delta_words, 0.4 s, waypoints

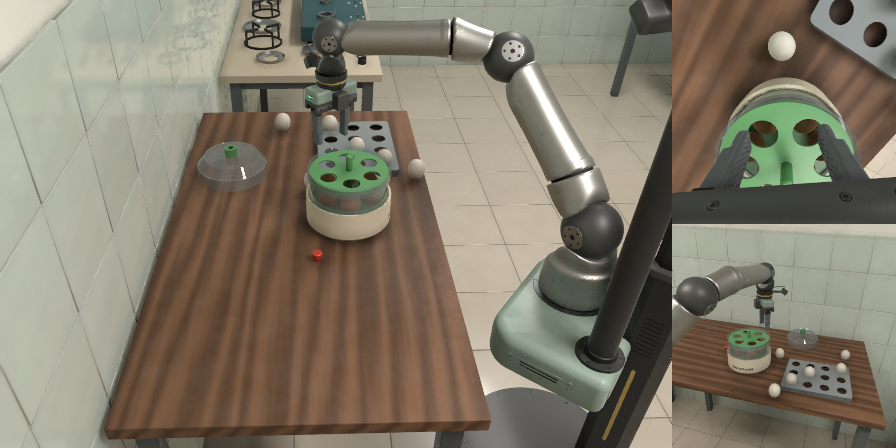R -9 675 1254, 0 100 0, 79 0 61, 62. Base. Camera 872, 0 60 80, 100 0 0

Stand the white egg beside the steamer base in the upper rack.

R left 40 down 50 away 60 ccw 1 B500500500
